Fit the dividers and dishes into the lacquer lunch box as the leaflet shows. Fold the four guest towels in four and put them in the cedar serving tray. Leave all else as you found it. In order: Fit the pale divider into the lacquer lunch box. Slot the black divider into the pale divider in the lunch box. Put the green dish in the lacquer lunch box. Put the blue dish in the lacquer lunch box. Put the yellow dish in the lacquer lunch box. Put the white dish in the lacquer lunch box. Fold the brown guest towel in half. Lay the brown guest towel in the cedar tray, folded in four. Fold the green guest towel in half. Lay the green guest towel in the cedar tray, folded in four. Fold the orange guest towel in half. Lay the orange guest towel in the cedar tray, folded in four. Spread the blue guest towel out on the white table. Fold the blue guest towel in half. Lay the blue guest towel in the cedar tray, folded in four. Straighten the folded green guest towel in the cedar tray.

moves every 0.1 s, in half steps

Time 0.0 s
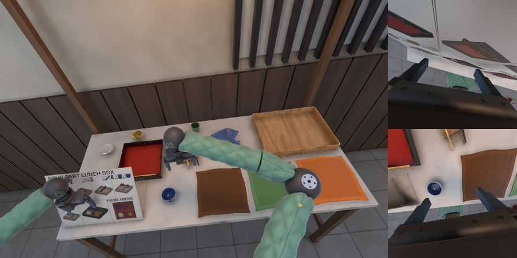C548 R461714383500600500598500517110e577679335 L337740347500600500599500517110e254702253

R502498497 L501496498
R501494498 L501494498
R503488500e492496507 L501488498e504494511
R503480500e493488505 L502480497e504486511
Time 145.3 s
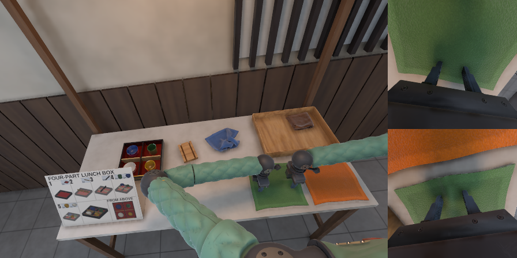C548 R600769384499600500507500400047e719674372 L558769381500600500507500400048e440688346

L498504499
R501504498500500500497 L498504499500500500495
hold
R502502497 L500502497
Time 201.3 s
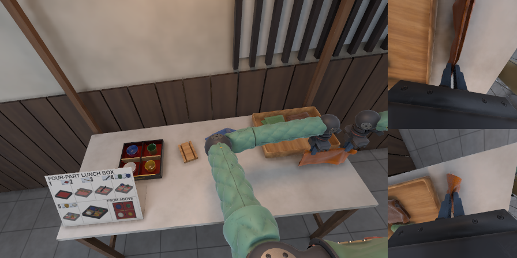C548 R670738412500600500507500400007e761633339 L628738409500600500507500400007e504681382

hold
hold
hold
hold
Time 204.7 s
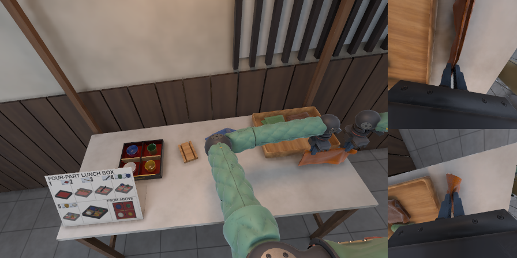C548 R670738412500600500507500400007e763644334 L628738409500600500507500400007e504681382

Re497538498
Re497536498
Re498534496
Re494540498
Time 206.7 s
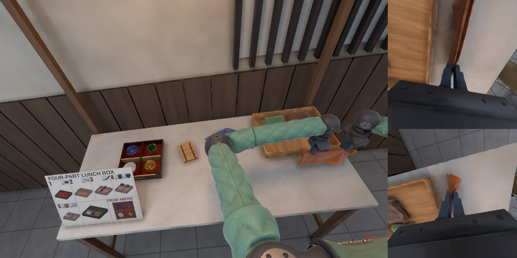C548 R670738412500600500507500400007e760682322 L628738409500600500507500400007e504681382

Re479550494
Re478550493
Re477552494
Re474554495
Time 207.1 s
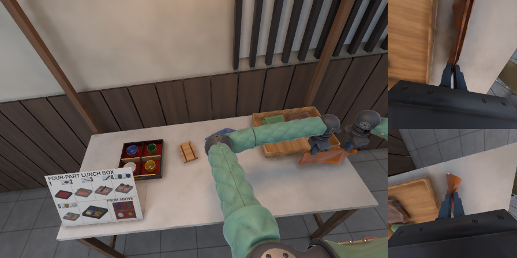C548 R670738412500600500507500400007e757691320 L628738409500600500507500400007e504681382

Re472554493
Re469554494
Re468556495
R498496499e465556496
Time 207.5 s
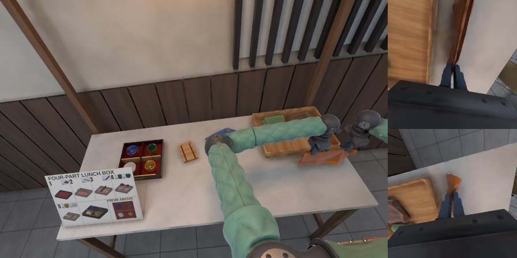C548 R670738412500600500507500400007e752702317 L628738409500600500507500400007e504681382

Re464556494
R499500494503500500500 L498498493502500501500
R500504487506498499500 L497502488504500501500
R500504480508500499500e514490486 L500506480507500501500
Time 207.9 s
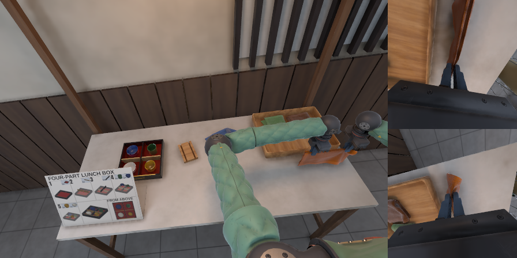C548 R670739411500600502507502400007e749708314 L628739408499600501507501400007e504681382

R501510473510500500500 L500510474510500500500
R501512470510500500500 L499512472513500500500
R501512470512500501500 L499514469513500500500
R502512471513500500500 L499514472512500501500
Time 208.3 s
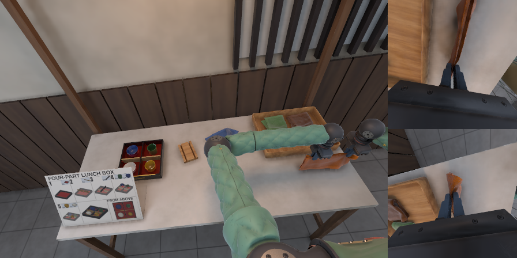C548 R671741405499600509507509401007e754705307 L628742403499600509507509401007e503683381

R501514470513500500500 L499514472512500501500
R499516472512500501500 L499514472513500500500
R499516472512500501500 L499514472513500500500
R501516473512500501500 L501516473512500501500
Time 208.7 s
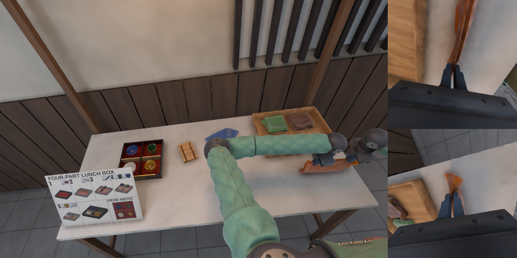C548 R671745400499598518507518402007e758703299 L629745397499598518507518402007e503685381

R501516473512500501500 L501518473512500501500
R501518473510500500500 L501520473512500501500
R501518473510500500500 L498520473512500501500
R501518476511500499500 L500518474512500501500
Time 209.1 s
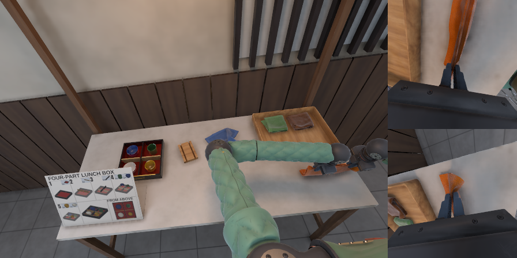C548 R672750394498597525507525403007e762700291 L629750392498597525506526404007e504687380

R500520474513500500500 L500518474512500501500
R500520474512500501500 L500518474510500500500
R501518473512500501500 L500518474510500500500
R500518474510500500500e506500469 L500520474512500501500e514508498
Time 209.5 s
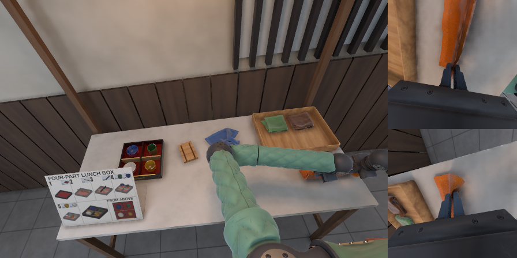C548 R672755389498594533507533406007e764698284 L629754387498595533506533406007e506690379

R500518474510500500500 L500520474512500501500
R500518474513500500500 L500518474513500500500
R501518476514500501500 L500518474513500500500
R500520474514500501500e499508459 L500520474514500501500
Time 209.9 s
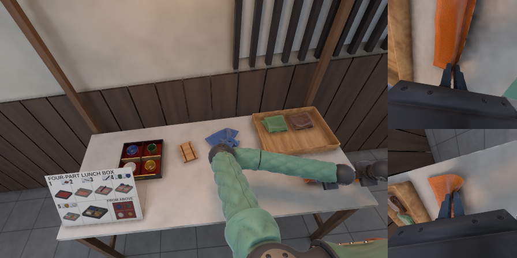C548 R672759384497591541506541409007e766696277 L630759382497591541506541409007e508693378

R500518474513500500500e496514456 L499520476514500501500
R501520473513500500500e498510460 L499518476514500501500
R501518476514500501500 L500518474514500501500
R500516480512500501500 L500516477512500501500
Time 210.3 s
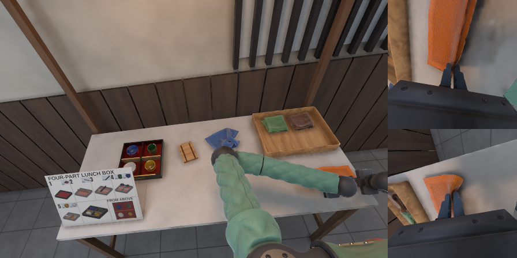C548 R673764379496587549506550413007e766697268 L630764377497587550506550414007e511696377

R500508484508500499500 L500510484509500502500
R499502492506500499500 L498502493
R498500496 L498500496
R498498499
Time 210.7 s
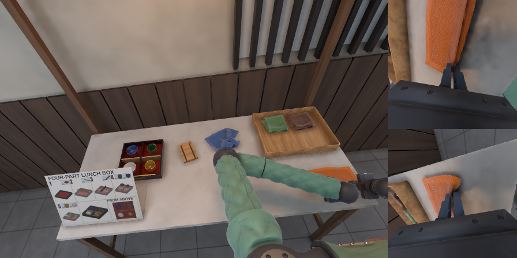C548 R673765377496585553506553416007e766697265 L630765375496585553505553415007e512697376

hold
R498496499500500500517 L498496499500500500517
hold
hold
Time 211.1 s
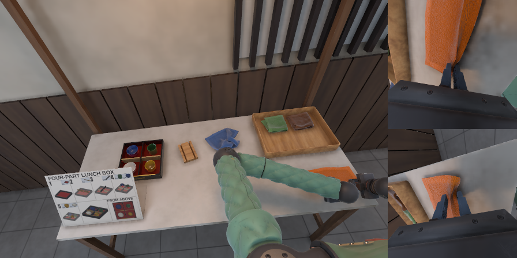C548 R673765378496585553506553415024e766697265 L630765375496585553505553415016e512697376

hold
hold
hold
R499496482 L499496482501500498500
R502492466498500499503 L500492464
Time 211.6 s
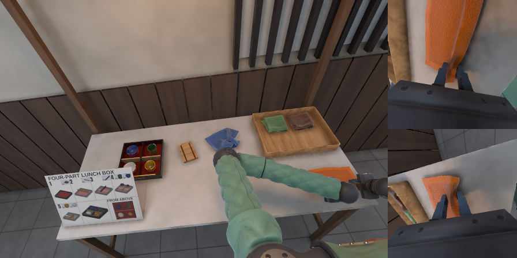C548 R673765376496585553506553415024e767696264 L630765374496585553506553415024e512698376

R502480456494496495500 L500480454494500498500e507504498
R502466456486490492505 L498466458486500499505e500498500
R499454466479486491500 L496452466478500498500e492494501
R499448479476482489500 L493448477476500499507e486492502
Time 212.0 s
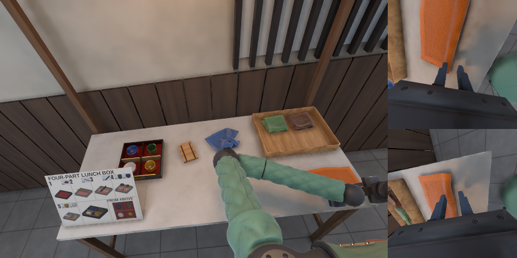C548 R673759368497589545514545412029e771686267 L630759365497589545506545411029e512698376

R493454489479476488500 L489452489478500498500e480490502
R490468497482472491505 L484464498481500498500e478490503
R485482503488470493500 L479476504486500499500
R483488509491468493500 L476482511490498500505
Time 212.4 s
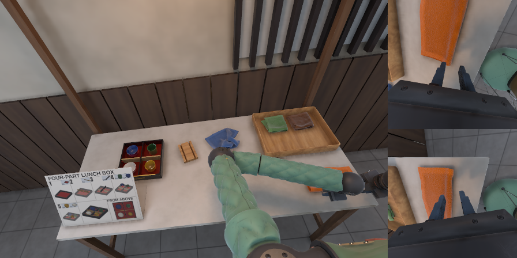C548 R672753367496595532534532411034e773682275 L627752365498595532506532405031e506695376

R479492511492466494500 L474488513490500500500
R477494513492466494504 L473488515491500498500
R478496515495466493500 L472488516493500499500
R478496515495466493503 L475488516493500499505
